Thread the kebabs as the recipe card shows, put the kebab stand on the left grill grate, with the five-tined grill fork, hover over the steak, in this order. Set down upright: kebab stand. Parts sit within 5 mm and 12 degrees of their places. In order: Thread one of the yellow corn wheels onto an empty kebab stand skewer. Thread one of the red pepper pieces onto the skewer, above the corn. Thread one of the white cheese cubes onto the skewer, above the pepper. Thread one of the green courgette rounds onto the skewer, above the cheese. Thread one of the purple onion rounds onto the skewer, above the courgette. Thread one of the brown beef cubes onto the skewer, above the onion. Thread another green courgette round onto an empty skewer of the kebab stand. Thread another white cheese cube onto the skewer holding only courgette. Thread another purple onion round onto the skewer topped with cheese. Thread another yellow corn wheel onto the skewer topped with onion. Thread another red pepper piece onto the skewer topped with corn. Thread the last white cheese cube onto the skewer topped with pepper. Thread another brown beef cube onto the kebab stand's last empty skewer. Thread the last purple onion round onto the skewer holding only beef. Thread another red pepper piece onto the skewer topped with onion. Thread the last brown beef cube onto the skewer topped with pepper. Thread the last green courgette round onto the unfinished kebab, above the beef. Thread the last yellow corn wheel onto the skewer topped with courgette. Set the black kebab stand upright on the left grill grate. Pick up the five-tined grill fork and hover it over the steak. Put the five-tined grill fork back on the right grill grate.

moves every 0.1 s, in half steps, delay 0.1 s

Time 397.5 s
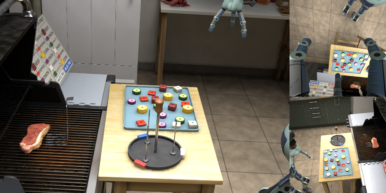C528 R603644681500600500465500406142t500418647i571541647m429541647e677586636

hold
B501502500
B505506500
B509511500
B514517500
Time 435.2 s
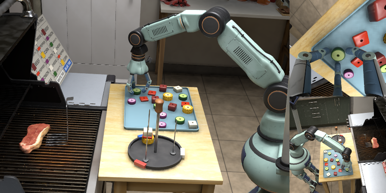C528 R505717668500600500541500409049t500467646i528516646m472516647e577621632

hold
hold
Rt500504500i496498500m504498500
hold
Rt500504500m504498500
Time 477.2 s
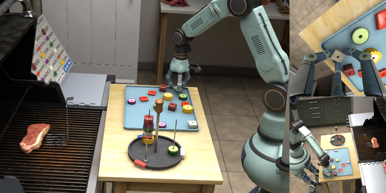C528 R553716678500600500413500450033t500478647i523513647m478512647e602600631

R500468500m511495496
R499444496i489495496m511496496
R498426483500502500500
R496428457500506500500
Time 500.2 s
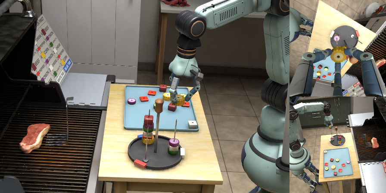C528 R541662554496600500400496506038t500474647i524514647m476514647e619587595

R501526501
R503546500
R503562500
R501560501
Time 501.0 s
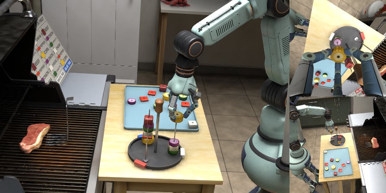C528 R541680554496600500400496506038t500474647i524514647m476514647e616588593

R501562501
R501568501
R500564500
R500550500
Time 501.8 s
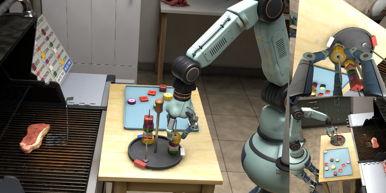C528 R542701554496600500400496506038t500474647i524514647m476514647e608591590

hold
Rt500507497i492494497m507496497
Rt500502499i497498499m503499499
R500498500t500499500i501501500m499501500
Rt500497500i503502500m497502500
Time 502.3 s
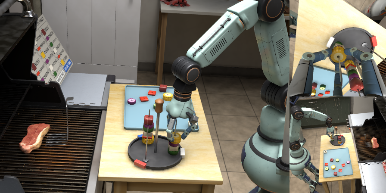C528 R542701554496600500400496506039t500474647i525514647m476514647e608591590

Rt500495500i504502500m496503500
Rt500491500i506503500m494503500
Rt500494500i504502500m496501500
Ri501501500m498500500
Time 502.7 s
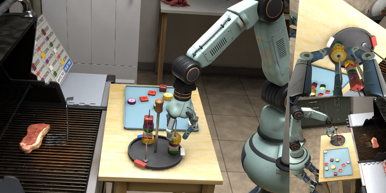C528 R542700554496600500400496506051t500467647i529517647m471517647e608591590

hold
Rt500501500
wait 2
R500484500
R500464500
R500438500
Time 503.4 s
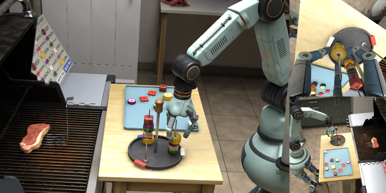C528 R541698554496600500400496506052t500466647i530517647m470517647e609591590

R500418500
R501404507
R507410519501498499500
R509436541501496499500
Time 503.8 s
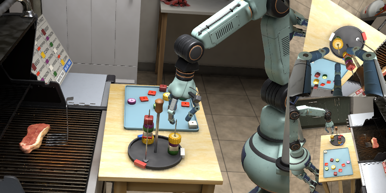C528 R542679555495600500400495506052t500466647i530517647m470517647e616588594

R508468564501494499500
R499494586500494497500
R485512600500492497500
R473526603501492499500
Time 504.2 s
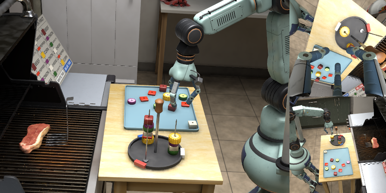C528 R542674571497600499400497501052t500466647i530517647m470517647e623586598

R469534598503492500500
R466538598503492500500
R466538598501492499500
R465538599501490499500
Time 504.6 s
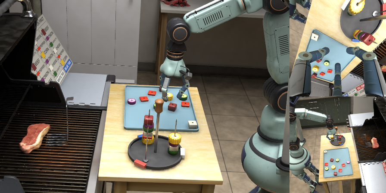C528 R535681593498600499400498495052t500466647i530517647m470517647e619587601

R463538598503490500500
R463540598503492500500
R465538597503492500500
R466538598503492500500
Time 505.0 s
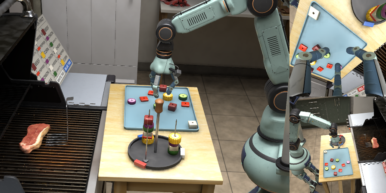C528 R527689614499600499401499488052t500466647i530517647m470517647e608591605

R466538598503492500500
R463540598501492499500
R463540598501492499500
R466538592503492500500
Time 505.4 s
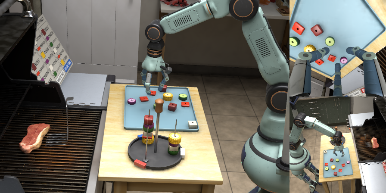C528 R520697636500600499402500481052t500466647i530517647m470517647e597598612

R471534583501494501500
R477526563501496501500
R485516542503496500500
R492508518
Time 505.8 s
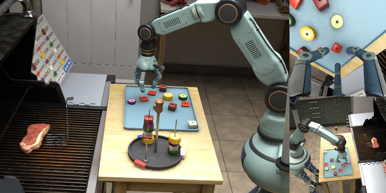C528 R514704652500600499403500477052t500466647i530517647m470517647e588606621

hold
hold
R500500500
hold
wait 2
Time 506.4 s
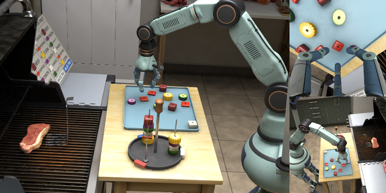C528 R513704653500600500403500476052t500466647i530517647m470517647e587607622

R500514500
R499532499
R500548497
R500556500
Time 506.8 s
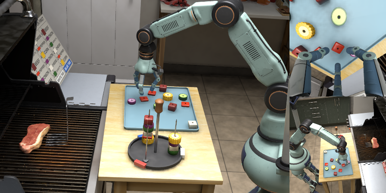C528 R513709653500600500403500476052t500466647i530517647m470517647e585608623

R500550500
R500534500
R501516499
hold
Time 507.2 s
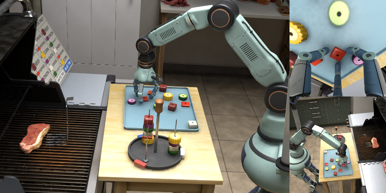C528 R513718653500600500403500476052t500466647i529517647m470517647e582611624

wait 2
Rt500506500i496497500m505497500
hold
Rt500506500
Rt500506500i496497500m505497500
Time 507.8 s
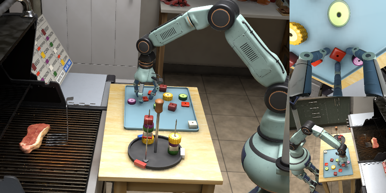C528 R513718653500600500403500476045t500470647i527516647m473515647e582611624

Rt500506500i496497500m505498500
Rt500506500i500499500m501500500
Rt500503499i497498499m504498499
R499504501t500506497i492495497m508495497
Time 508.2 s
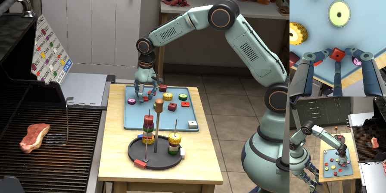C528 R513718653500600500403500476039t500475648i525515647m476514647e582611624

Rt500506496i489494495m511493495
Rt500506497i489495496
R500494500t500507498i489495496m511494496
R500478500m510495497
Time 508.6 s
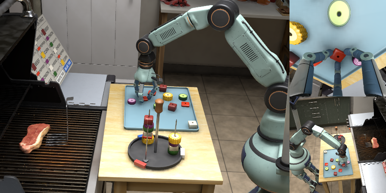C528 R513718653500600500403500476035t500477646i524513646m477513646e582612624

R500454497500502500500m511496497
R505428490
R511418471500502500500
R517428442499504501500
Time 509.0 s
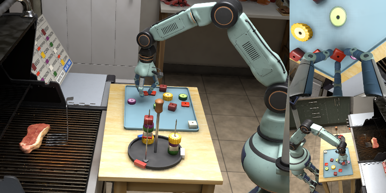C528 R513708652500600501403500477035t500477646i523513646m477513647e586608622

R522442421499506501500
R528454410500508500500
R528460405500508500500i489496497m511495496
R530460403499508499500
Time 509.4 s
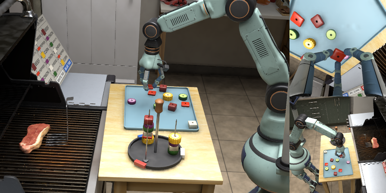C528 R519695636499600501402499482035t500477646i523513646m477513647e596598613

R530462403497508500500
R528462405499508501500
R530460403499508501500
R528460402497508500500
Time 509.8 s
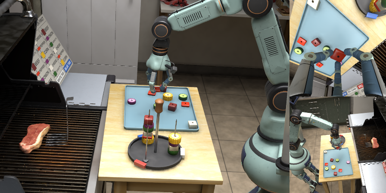C528 R525686615498600501401498488035t500478646i523514646m477513647e607592605

R528460402499508499500
R528462405500508500500
R528462405497508500500
R527462403497508500500i488496496m512495495
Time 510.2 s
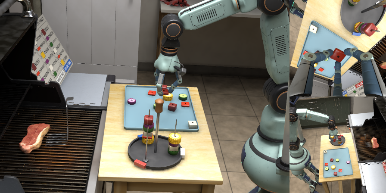C528 R532677594497600501400497494035t500478646i523514646m477513647e616588601

R524464400499508501500
R520468399499508501500
R518468400497508500500
R517472404497508500500
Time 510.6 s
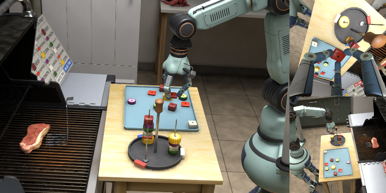C528 R538669572496600501400496500035t500478646i523514646m477513646e620587598

R512478423497506500500
R507484444497504500500
R504492469
hold
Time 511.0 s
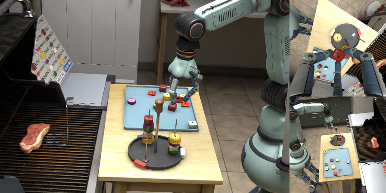C528 R541664555496600501400495505035t500478646i523514646m477513646e619587595

hold
hold
hold
Rt500505498i488497496m512496496
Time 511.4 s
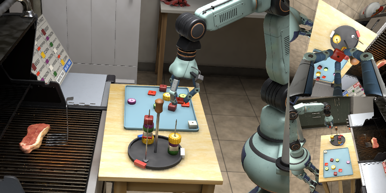C528 R541664554496600500400496505035t500478646i523514646m477513646e619587595

hold
hold
R500514500
R501530499
R501552499
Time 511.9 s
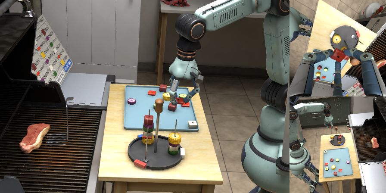C528 R541665554496600500400496505035t500478646i523515646m477513647e619587595

R501568499
R500564500500502500500
R500552500
R501544501
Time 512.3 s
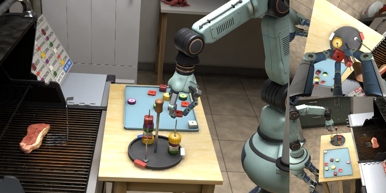C528 R541678554496600500400496506035t500478646i523515646m477513647e616588594

R501542501
R500554500
R500564500
R500554500
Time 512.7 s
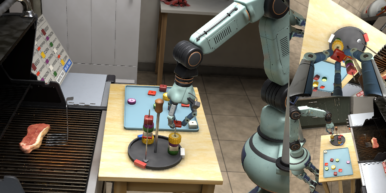C528 R542689554496600500400496506035t500478646i523515646m477513647e612589592

R500538500
R500518500
Rt500504499i489496496m513497495
hold
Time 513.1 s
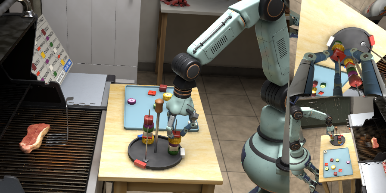C528 R541698554496600500400496506035t500478646i523515646m477513647e609591590

hold
Rt500503499i491497497m509497497
Rt500501499i497499499m503499499
Rt500499500i501501500m499500500
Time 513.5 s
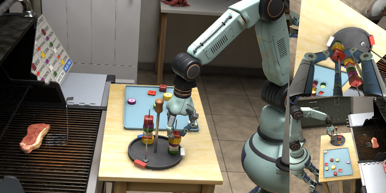C528 R541698554496600500400496506035t500477647i523514646m477514646e609591590

Rt500497500i503502500m497502500
Rt500495500i504503500m496503500
Rt500490500i507504500m493504500
Rt500492500i505502500m496502500
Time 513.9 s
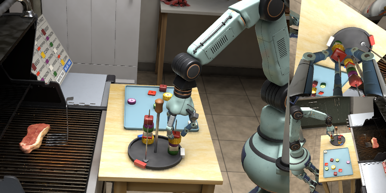C528 R541698554496600500400496506041t500475647i526516647m474515647e609591590

Ri501500500
Rm500499500
hold
hold
R500486500t500503499i497498499m503498499
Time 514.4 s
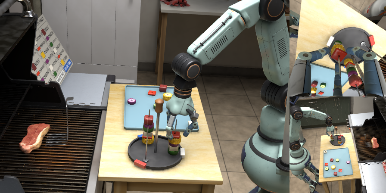C528 R541698554496600500400496506052t500467647i529517647m470517647e609591590

R500468500t500506499i493496498m508496498
R500444500t500502499i498498499m503499499
R501426501t500499501i501500501m499501501
R507424513500498500500t500497501m497502501
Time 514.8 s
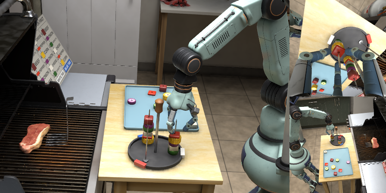C528 R541691554496600500400496506042t500471646i525515645m475514645e612589592

R511434529501498499500
R520462553501496499500
R528492573500494497500
R536516584500494497500
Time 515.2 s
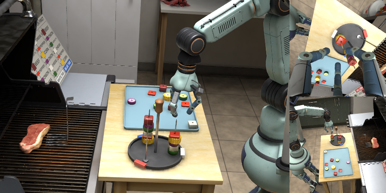C528 R544677560496600500400496504048t500468647i528516647m473516647e620587597

R537534589500494497500
R536546584503492497500
R536554579503492497500
R535560572501494499500
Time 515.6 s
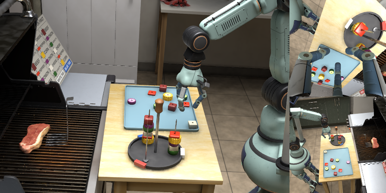C528 R552684579498600500400498499048t500468647i528516647m472516647e629585601

R536566570501494499500
R531562565503492497500
R527556557503494497500
R520542542501496499500
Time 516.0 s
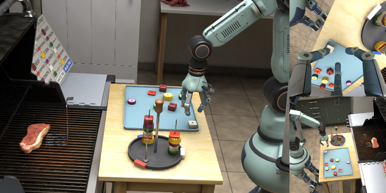C528 R559698595499600500400499493048t500468647i528516647m472516647e630585602

R515528527
R507512513
hold
hold
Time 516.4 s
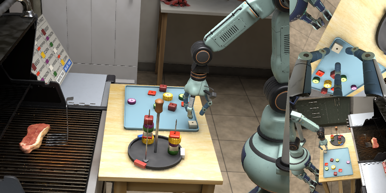C528 R562704602500600500400500491048t500468647i528516647m472516647e628585602

hold
hold
R501512501
R501524501
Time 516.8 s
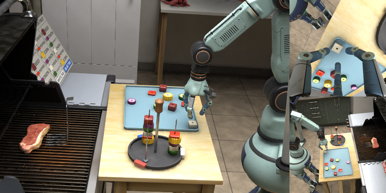C528 R562705602500600500400500491048t500468647i528516647m472516647e628585602

R500538503
R500546503
R501540501
R501528499
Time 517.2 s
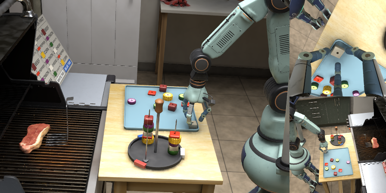C528 R562713602500600500400500491048t500468647i528516647m472516647e622586602

R500514500
R500504500
hold
hold
Rt500505500i495498500m504497500
